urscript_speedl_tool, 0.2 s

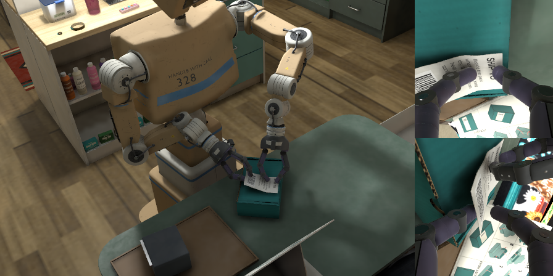R 31 1099 1116, 70 42 -58, 46 -88 -9, 13, tips 0 -14 145, 0 15 146. L 114 1113 1113, -13 88 -47, 96 -1 -28, 16, tips 0 17 148, 0 -15 146. Base. Camera 1196, -6 64 77, 100 9 0

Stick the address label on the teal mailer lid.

speedl(in_tool([0.000, 0.000, 0.000, 0.00, 0.00, 0.00]), a=5) # right
rq_move(228) # right
set_thumb([0.000, -0.006, 0.004]) # right
set_index([0.000, 0.000, 0.000]) # right
speedl(in_tool([0.018, -0.009, 0.021, 0.02, 0.04, -0.01]), a=5) # left
rq_move(217) # left
set_thumb([0.000, -0.006, -0.007]) # left
set_index([0.000, 0.000, 0.000]) # left
set_base([0.000, 0.000, 0.00])
